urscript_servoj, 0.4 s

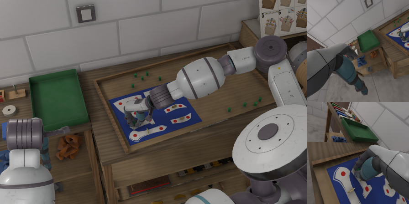R joints 147 18 -115 104 68 -47 69, 742 155 36, 3 1 -100, 85 53 3, 2, tips 22 46 153, 34 68 154, 9 69 154. L joints 44 86 33 111 88 -95 19, 561 563 310, 0 0 -100, -100 0 0, 119, tips 21 14 152, 30 -130 154, 6 -130 154. Torso joints 295. Base. Camera -179 544 1221, 61 -32 -72, -45 -89 1
servoj([2.5710, 0.3065, -2.0129, 1.8192, 1.1864, -0.8141, 1.1960]) # right
rq_move(252) # right
set_thumb([0.022, 0.046, 0.153]) # right
set_index([0.034, 0.068, 0.154]) # right
set_middle([0.009, 0.069, 0.154]) # right
servoj([0.7641, 1.5015, 0.5797, 1.9331, 1.5413, -1.6654, 0.3253]) # left
rq_move(0) # left
set_thumb([0.021, 0.014, 0.152]) # left
set_index([0.030, -0.130, 0.154]) # left
set_middle([0.006, -0.130, 0.154]) # left
set_torso([0.295])
set_base([0.000, 0.000, 0.0000])

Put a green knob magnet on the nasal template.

servoj([2.5695, 0.3053, -2.0122, 1.8137, 1.1896, -0.8130, 1.1906]) # right
rq_move(255) # right
set_thumb([0.022, 0.048, 0.152]) # right
set_index([0.033, 0.067, 0.154]) # right
set_middle([0.009, 0.068, 0.154]) # right
set_base([0.000, 0.000, 0.0001])
